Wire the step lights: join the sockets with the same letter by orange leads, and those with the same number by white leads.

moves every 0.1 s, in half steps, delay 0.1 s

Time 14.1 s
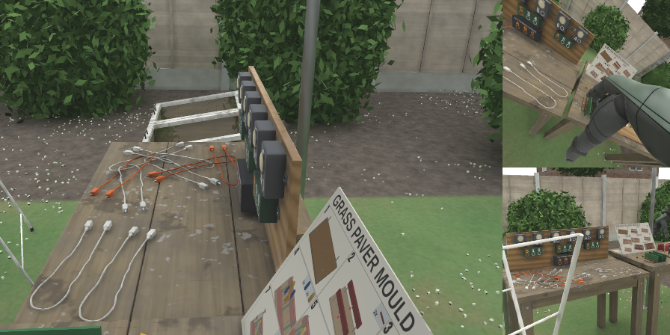C523 R370575417500600500600500495115t519487648i527625649m505626650r484626645e296586444

hold
B500500502
B500500509
B500500519
B500500528
R501500504 B500500535
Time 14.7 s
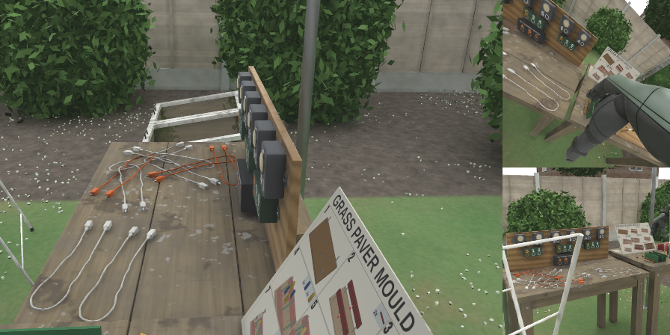C523 R372575422500600500600500499115t519487648i527625649m505626650r484626645e297586446

B500500542
B500500549
B500500555
B500500559
B500500562
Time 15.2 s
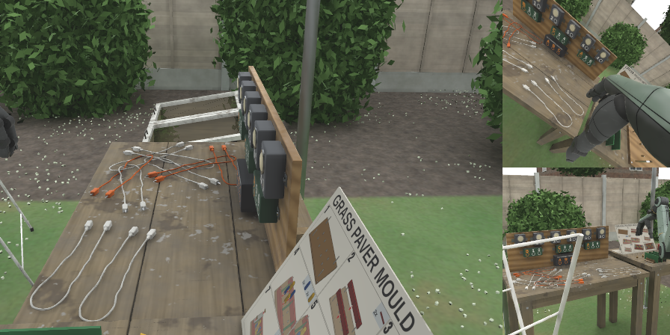C523 R380575452500600500598500519115t519487648i527625649m505626650r484626645e302586460

B500500564
B500500565
B500500564
B500500562
B500500559
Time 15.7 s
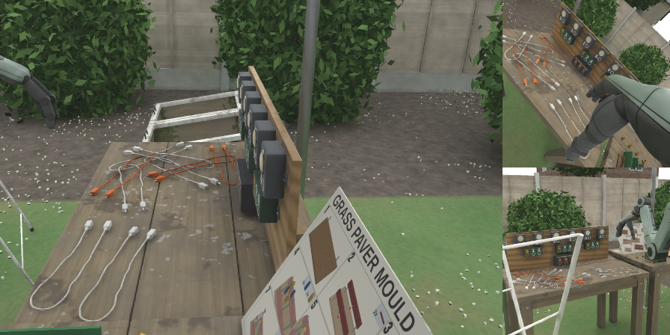C523 R381575489500600500590500543115t519487648i527625649m505626650r484626645e304586478

B500500555
B500500550
B500500544
B500500536
B500500528
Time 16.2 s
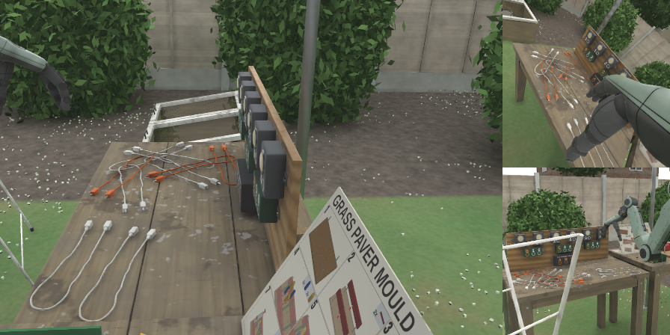C523 R376575516500600500581500559115t519487648i527625649m505626650r484626645e302586490

B500500519
B500500511
R501500497 B502500503
B507500500
B515500499
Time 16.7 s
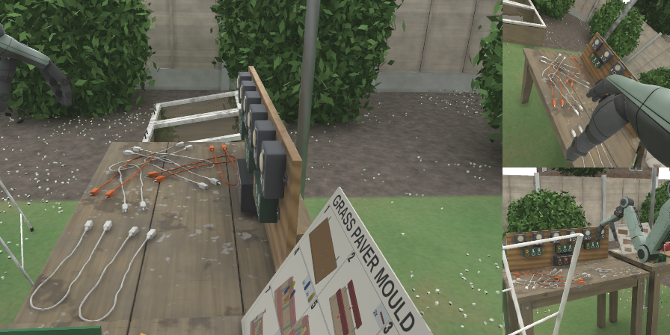C523 R375575522500600500579500562115t519487648i527625649m505626650r484626645e302586494

B524500500
B532500500
B539500500
B546500500
R500500500 B551500500
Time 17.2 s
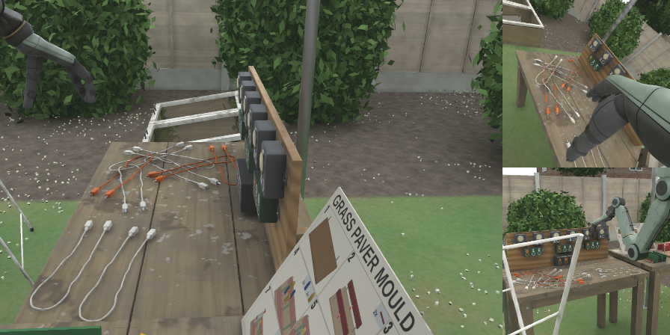C523 R390575533500600500579500562115t519487648i527625649m505626650r484626645e317586505

B555500500
B558500501
B560500501
B561500500
B561500500
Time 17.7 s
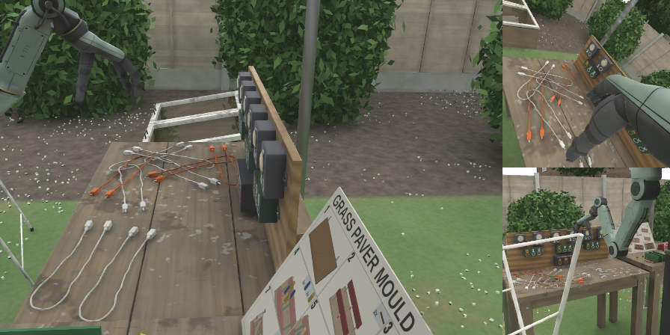C523 R413575551500600500579500562115t519487648i527625649m505626650r484626645e337586521

B559500500
B556500501
B551500501
B546500500
B540500500
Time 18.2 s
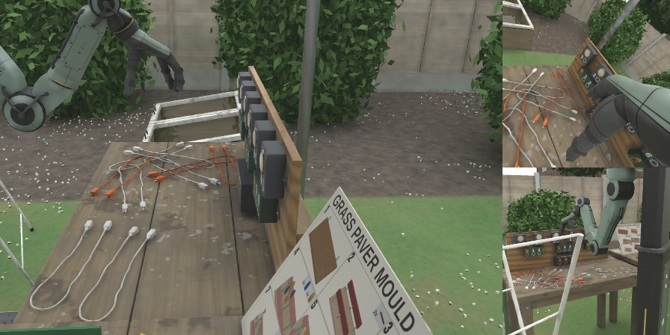C523 R439576572500600500579500562115t519487648i527625649m505626650r484626645e366586544

B533500500
B525500500
B517500500
B509500500
hold
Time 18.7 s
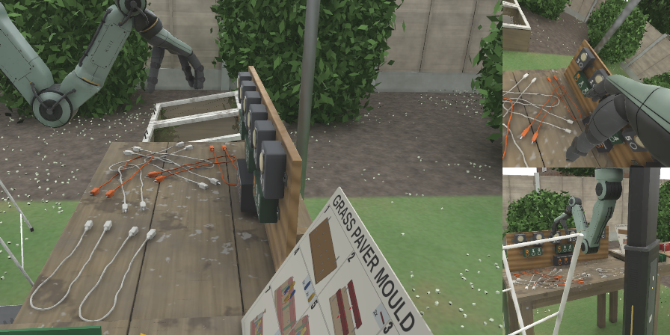C523 R449576580500600500579500562115t519487648i527625649m505626650r484626645e375586551

hold
hold
hold
hold
hold
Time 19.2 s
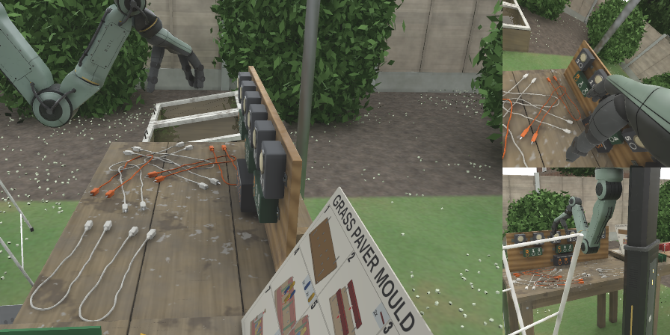C523 R449575580500600500579500562115t519487648i527625649m505626650r484626645e375586551

Ri498500500m500490500r500497500
Ri496500500m500464493r500471500
Ri494500499m501437469r501436480
Ri494500499m502441451r502430450
Rm504465449r503453442
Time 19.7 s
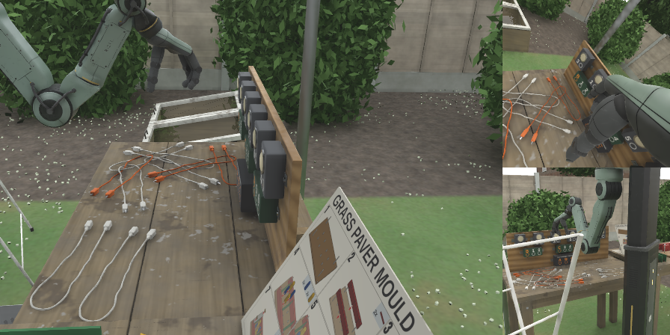C523 R449575580500600500579500562088t519487648i521625648m506564622r485564626e375586551

Rr502484456
Rr501498480
Rm500499496r500501491
hold
hold
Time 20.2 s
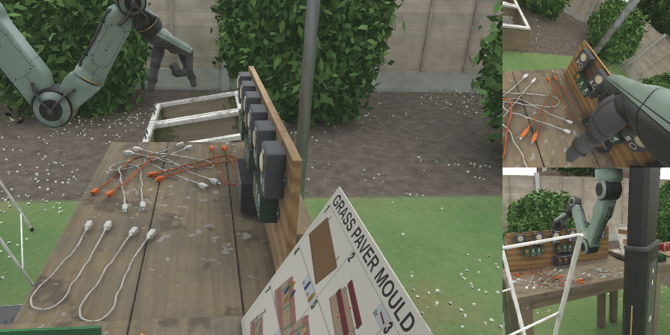C523 R449575580500600500579500562083t519487647i520625648m508552590r486549580e375586551

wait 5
R500506500e500506500
R500520500e500520500
R500534500e500534500
R500536500e502538499
R500526500e502528499
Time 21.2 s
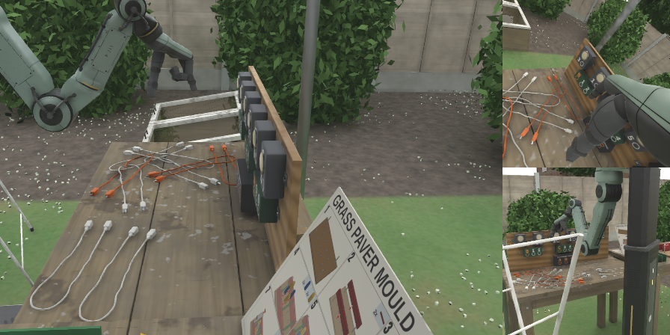C523 R449581580500600500579500562083t519487647i520625648m508552590r486549580e375592551

R500510500
hold
hold
hold
hold
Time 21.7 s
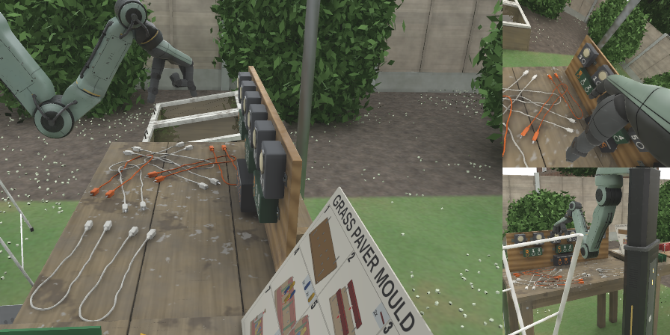C523 R449583580500600500579500562083t519487647i520625648m508552590r486549580e375593551

R505516519503504503500t500501500i500496501
R512532541507510506500t500504501i500489502
R517546560509514507500t500507501i500487502
R520556574512518508500t500509501i500487501
R523562579514520507500t500511500i500489500
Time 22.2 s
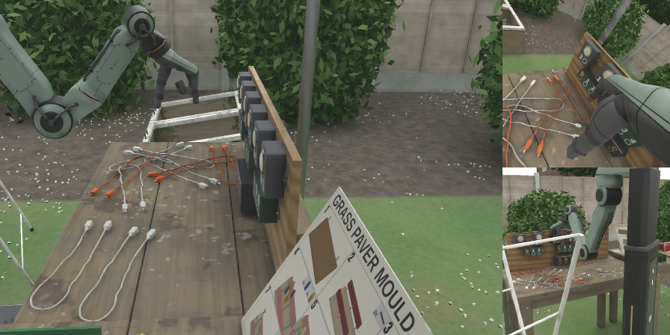C523 R452593592494600507584501554069t520494649i520611650m508552589r486549580e372595556

R525562578516520507500t500511500i500489498
R525562578516520507500t500511500i500489492
R525562578516520507500t500510500i501490487
R525564578517520504500t500510495i502491483
R524564577517520504500t500511487i502491488
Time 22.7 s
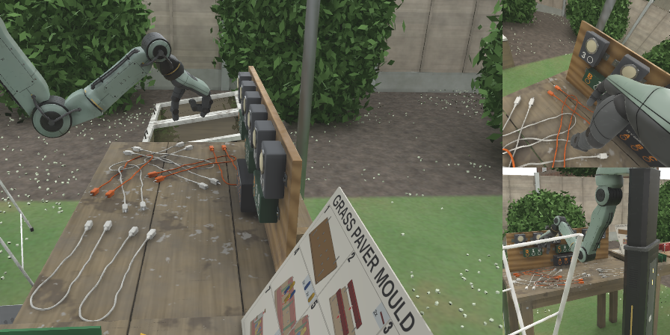C523 R459610614489597522593502537043t520511648i521593637m508552589r486549580e368596561

R526564576517520504500t501510484i502491494
R528564575517520504500t502509485i502490499
R528566577517520504500t502509491i501494500
R529566574518520502500t501510496i500496500
R529566573518520502500i500499499
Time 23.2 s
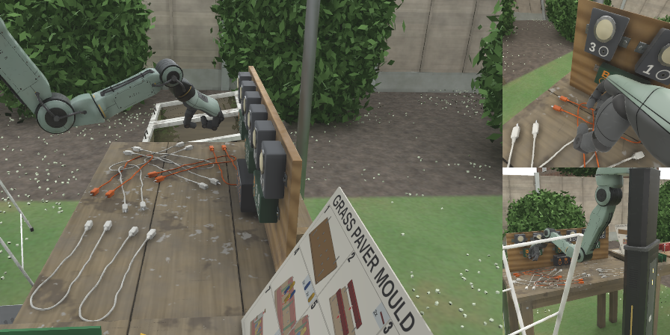C523 R466626634489592536597503522023t522525630i523581631m508552589r486549580e368595566

R530568570518520502500t500501501i501493497m500500499r500500499
R533566562515520500500t500498500i500499500m500500501r500499500
R532562554513516499500t500501499m500500501
R530548538508510499500t500505498i500499500m500501500
R523534521t501513495i502490495m500500496r500501497
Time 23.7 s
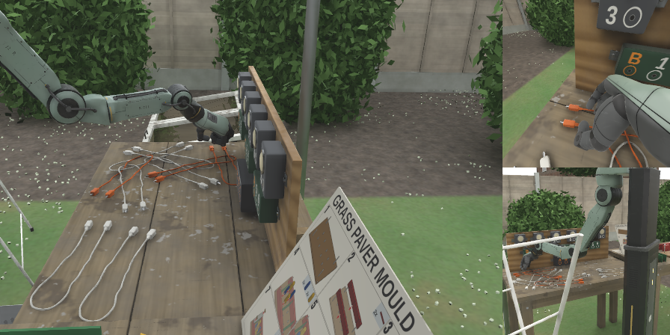C523 R475645652493586550600504507016t522531629i523579630m508552590r486548580e374589575

R514518507t500501500i500501500m500500499r500501500
Rt500499501m500500501r500500501
hold
Rt500498501m500500501
hold
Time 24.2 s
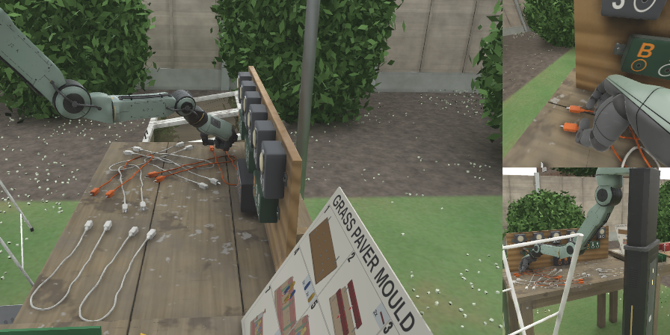C523 R477647653494586550600503506014t522533629i523580630m508553589r486548580e376588576

hold
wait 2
R512508519500498504500t500503500i500497500
R520516535497496510500t500502499i500498499
R523520536498496512500t501510496i502490496m500500498r500501497
R517522528497498510500t500501500i500498500m500500501r500501500
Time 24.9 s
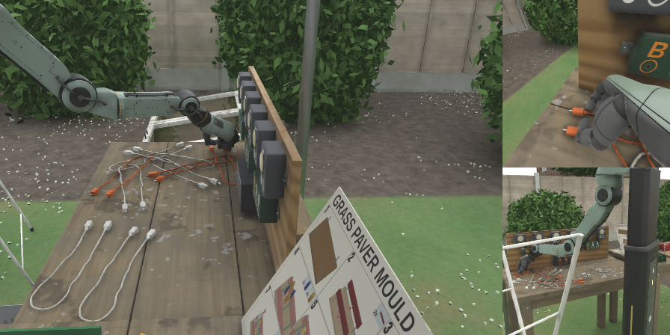C523 R479649657490586550599507508012t522534629i523578630m508552589r486548580e382582580

R509518518t500501500i500498500m500500501r501500500
R504514509t500509497i501492497m500500498r500500499
R499518503t502519491i503483492m500500496r500500496
R501508504t502518492
R500508500t499496503i499505503m500500502r500499502
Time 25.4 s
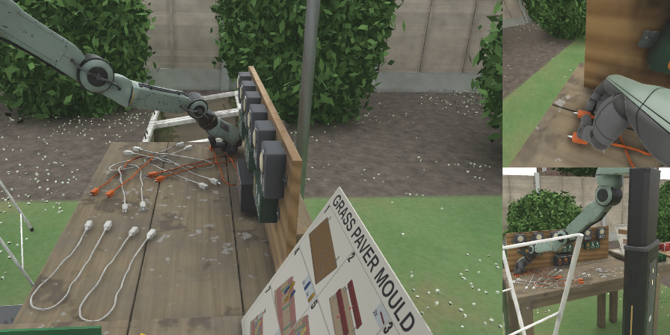C523 R481653661486586549599511508002t523541627i524571628m508552587r487549577e391570586

Ri499506503
R498510501t499495503i499507504r500500504
Rt498496502i499503501
Rt498497501m500500501
Ri500498499
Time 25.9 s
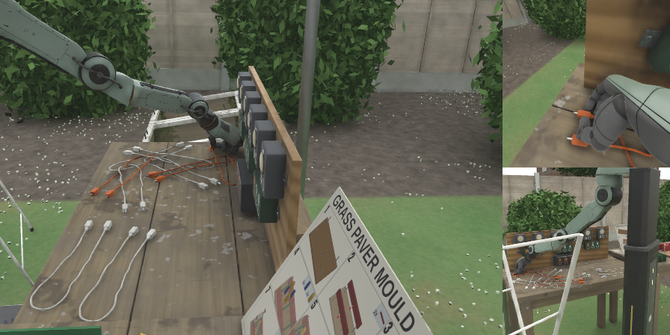C523 R482654661486586549599511508008t523537629i523577631m508552589r487549580e392569587

Rt499503500i501497499
Rt499505500i501494500
hold
Ri500495500
Rt500503497i501495497m500500499r500500499
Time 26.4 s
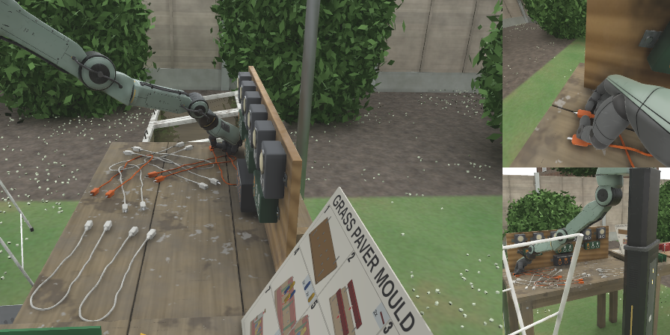C523 R482654661486586549599511508003t523540629i524572631m508552590r487549580e392569587

Rt501513492i503487492m500500497r500500497
Rt502521487i505479486m500499496r500500496
Rt502522487i504478485m500500496
Rt502523487i505476485m500500496r500500497
Ri505476485m500500496r500500497
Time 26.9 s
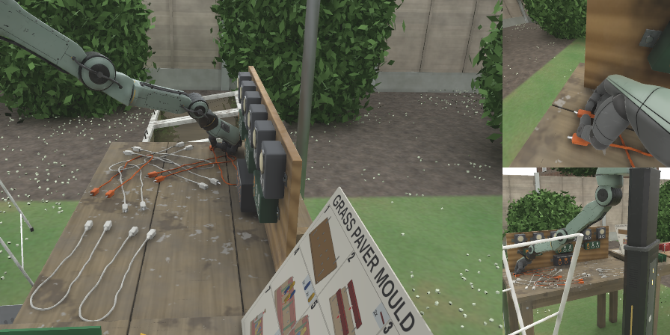C523 R482654661486586549599511508001t524542628i525571630m508552585r487549576e392569587

Rm500500496r500500497
Rm500500496r500500497
Rm500500496r500501497
hold
Rm500501497r500501497
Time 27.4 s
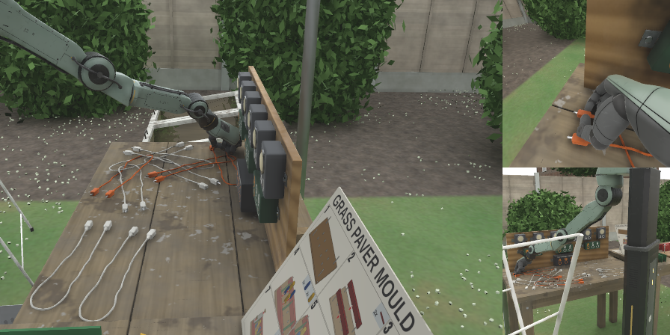C523 R482654661487586549599511508001t524541628i525570631m508552579r487549571e392569587

hold
Ri505476484m500501498r500501497
R496506500
R486500497
R476494494
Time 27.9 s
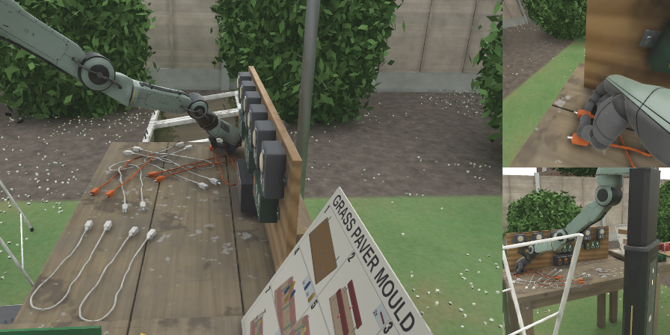C523 R481654661486586549599511508001t524541628i524570631m508553576r487551568e390572586

R468486491501504502500
R466480490501508502500
R467480487502516506500
R471480486501528508500
R475482486502534510500
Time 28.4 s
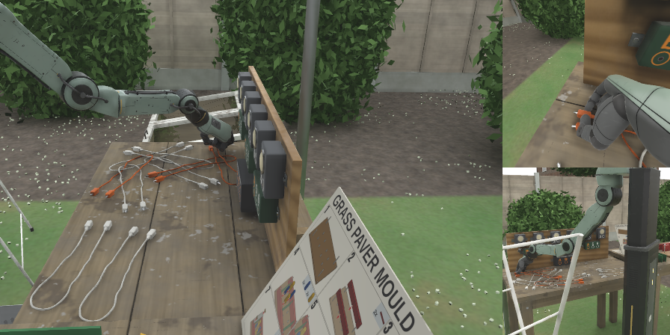C523 R473649659489586550599514499001t524541628i524570631m508553576r487551568e376586580

R475482486504534511500
R476482484504534511500
R478482483504534511500
R483480483504534509500
R484480481504536509500
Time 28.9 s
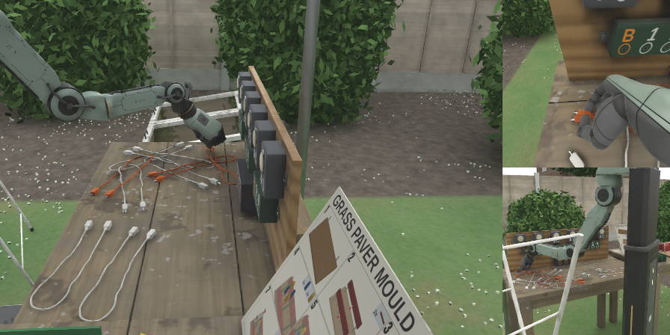C523 R467644654498583556591524467001t524541628i524570631m508553576r487551567e368592579

R484480482506536509500
R486480480506534510500
R487480479506534510500
R492478480507534508500
R494480479507534506500
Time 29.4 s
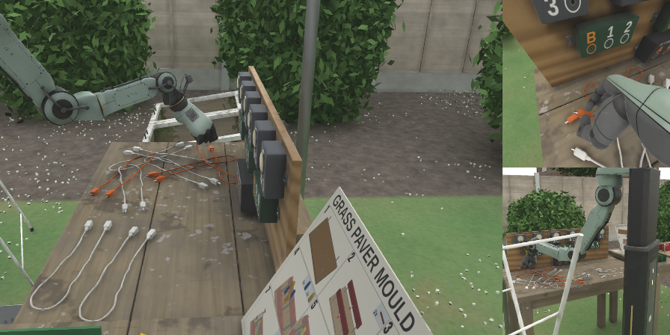C523 R464639650510580559576533443001t524541628i524570631m508553576r487551567e365593578

R494480479507536508500
R496480478509536507500
R500478478509534505500t501523487i505476482m500501500r500501500
R504480477509534505500t501521489i505477484
R506480478509534505500t501522488i505477483
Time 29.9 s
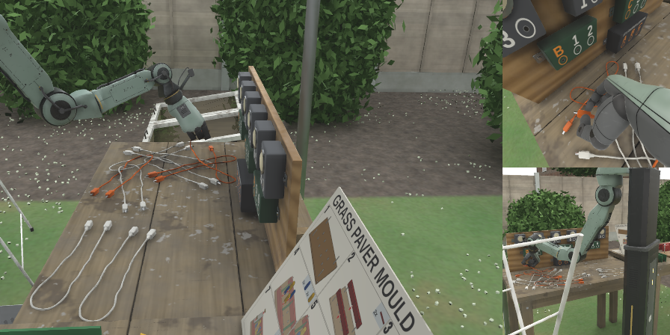C523 R463633643526576560551542425001t524542628i524570631m508554576r487551567e363594578

R509482479509534505500t501521488m500500499
R514482481510534503500t501517491i504480486m500500498r500501499
R518484484510536503500t500513494i503484490m500501497r499501498
R520486486510536503500t500509496i503487492m500501499
R523488489509534501500t500510495i503486491
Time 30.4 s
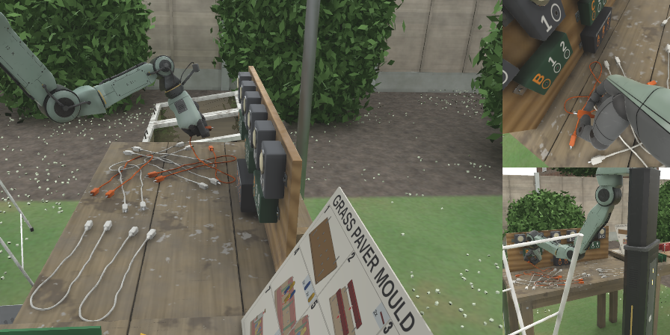C523 R468627637544571554519552417002t523541628i524570631m508555574r486553566e367591581

R527488492509534501500t500510496m500499501r500500501
R528490493509534501500t500509496i500488492m500499501
R533490496508530499500m500499501
R536494499506522500500m500500501
R540496499
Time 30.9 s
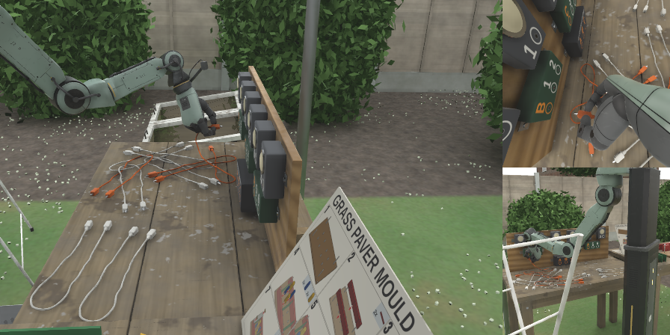C523 R475624635559567545495558419002t522541628i524570631m508554575r486553567e373586584

R532498500t501511496i503487492r500499500
R514498499t501514494i503485490
hold
Rt501510496i502488492
hold
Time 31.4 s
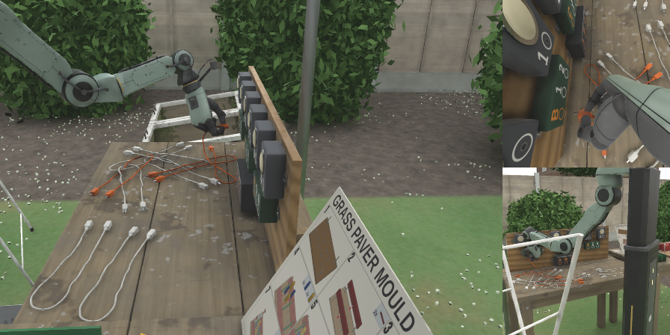C523 R482624635560567544492560420002t522541628i524570631m508554575r486552567e378582586

hold
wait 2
R500500500
hold
hold
R515490500500490506500
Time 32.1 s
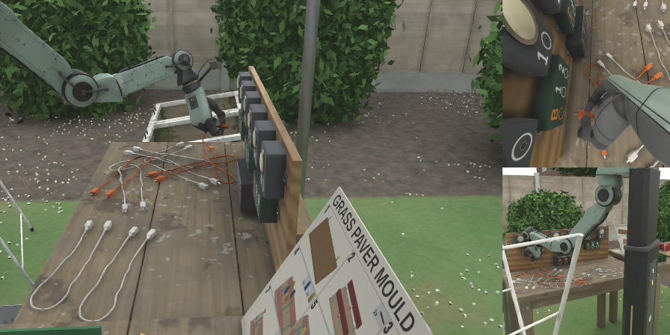C523 R482624635560567544492560420002t522541628i524570631m508554575r486552567e378582586

R528482500499482513500
R532484498498482516500t502513495i503486491
R525494497498486512500t502510496i503488492
R515496500500492506500
R509498501
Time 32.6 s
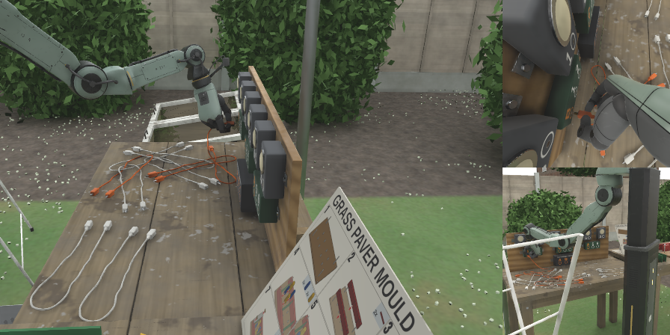C523 R488621635548572550496558419002t523541628i524570631m508554575r486552567e386575587

R507498502i501488493
R509500501
R511500500t501513495i502486491
R511500500t502515494i504484490
R510500503t503518492i504482488
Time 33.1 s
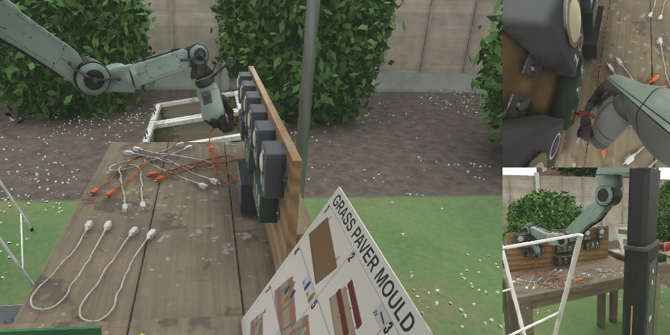C523 R489621635546573550497558419002t522541628i524570630m508554575r486552567e388573587

Rt504520490i505480486
Rt504522488i505478484
Rt504524488i505477483
hold
R508502503499500496500
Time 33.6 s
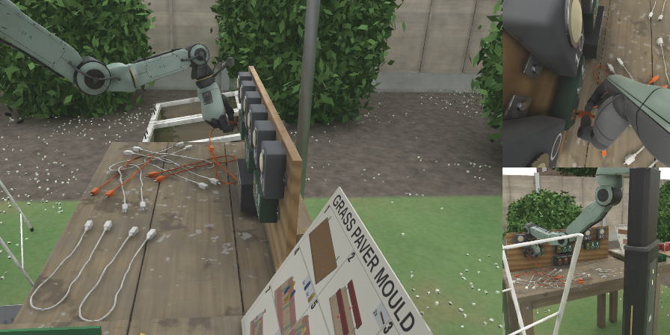C523 R489621635546573550497558419002t522541628i525570630m508554575r486552567e388573587

R510502503500500494500
R510502503
R510502503
R512500504
R514500503
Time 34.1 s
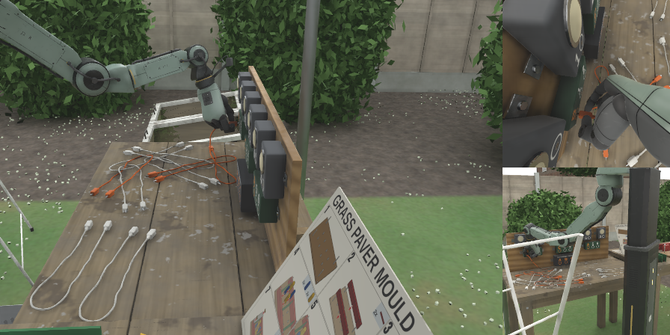C523 R490621635548572550498558419002t521541628i525570630m508554575r486552567e387574587

hold
hold
R513500506501502502500
R514500507
R516500507t507523488i505476483
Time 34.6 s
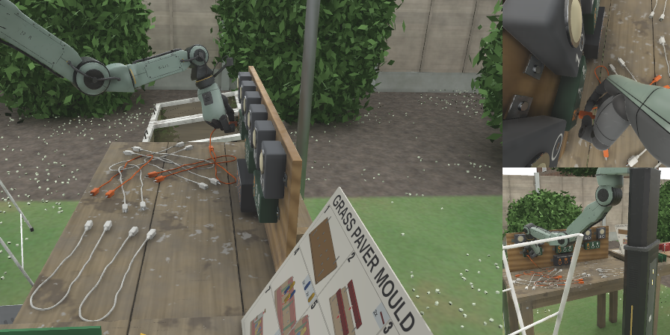C523 R490621635548572550497558419001t520541628i525570630m508554575r486552567e388572587

hold
R510498503
R510498503
hold
hold
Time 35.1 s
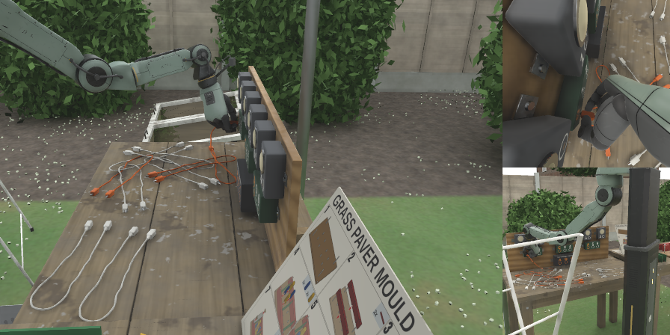C523 R492621636548572550497558419002t521541629i524570630m508554575r486552567e389571588

hold
hold
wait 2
R503500501
R500500500
R496500501
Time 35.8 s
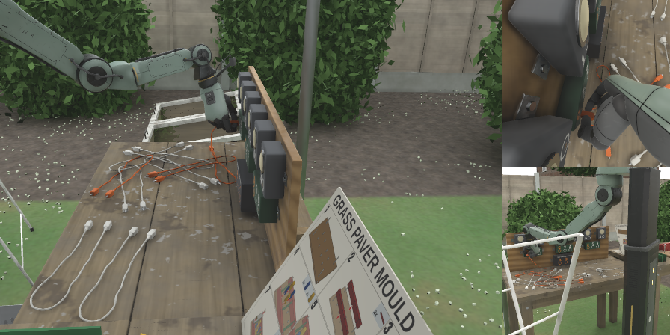C523 R492621636548572550497558419002t522541629i524570630m508554575r486552567e389571588

R494500500
Rt506524487i505477484
hold
hold
R502500499
R507500502
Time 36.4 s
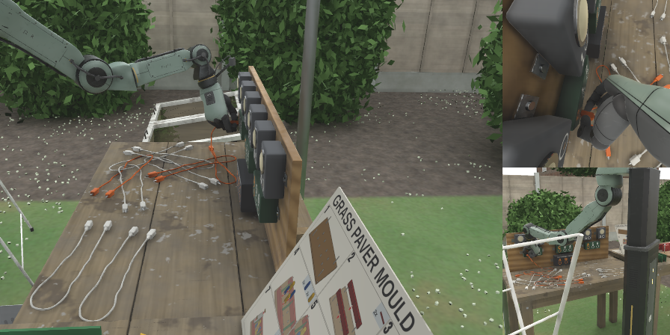C523 R492621636548572550497558419002t522541629i525569630m508554575r486552567e389571588

R511500500
R512500502
R507500502
R503500501
hold
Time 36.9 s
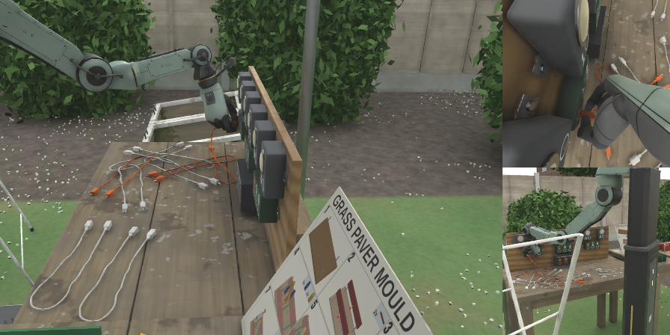C523 R492621636548572550497558419002t522541629i525570630m508554575r486552567e389571588

hold
R500500500
hold
Rt507524486
hold
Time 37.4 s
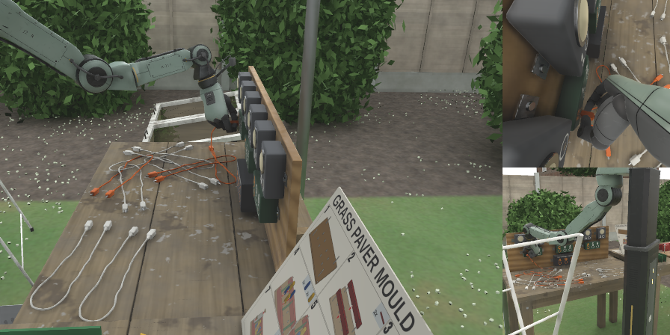C523 R492621636548572550497558419002t522541629i525569630m508554575r486552567e389572588

R500500500
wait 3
Rt506523487i504478485
Rt503512495i502489494
Rt500499500i500499500
Ri500501500
hold
Rt500499500i500501500
Rt500498500i499502500
Rt500494501i499506500m500500501r500499501
Rt500491501i498510499m500499506r500498506
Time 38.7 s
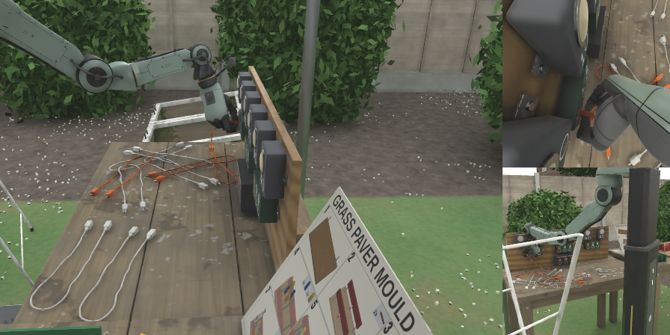C523 R492621636548572550497558419007t522537629i524573631m508554575r486551567e389571588

Rt500495500i499507500m500497509r501497508
Rt500499499m500498509r501497508
Rm500500507r500499507
Rm500501505r500500505
R495498498m500501504
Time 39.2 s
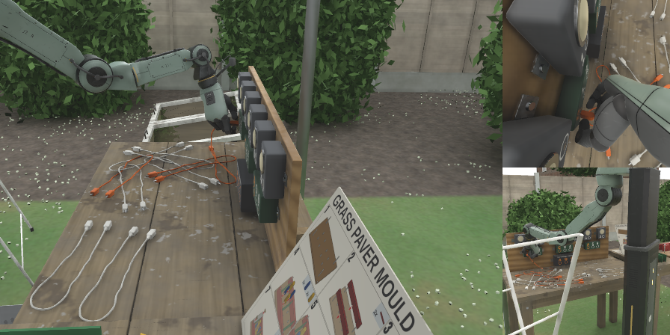C523 R492621636548572550497558419014t522533629i523580631m508552587r486548578e389571588

R485494495
R473490491498498501500
R461488488498494501500
R455488485496486500500
R457488485491474499500
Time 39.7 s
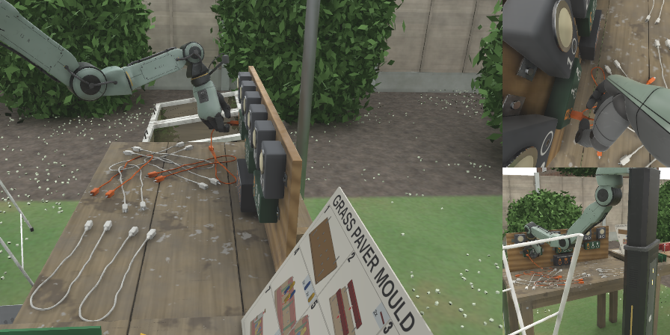C523 R483619633545573551501557418014t522533629i523580631m508553589r487548579e383579585

R462490485488468498500
R462490485488466496500
R460490486490466495500
R459490488490466495500
R460492490490466495500
